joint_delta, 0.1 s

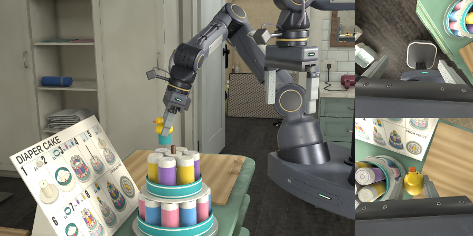R joints 45 24 60 106 -61 62 60, 487 -274 230, 32 -13 -94, -38 -93 0, 39. L joints -23 13 -1 85 -18 90 24, 416 161 375, 0 0 -100, 0 -100 0, 110. Torso joints 576. Base. Camera 1102 884 576, -48 -85 -23, -87 50 -2

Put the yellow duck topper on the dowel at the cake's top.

R395535492447494572545461 L500500500499500501500500 B500500500
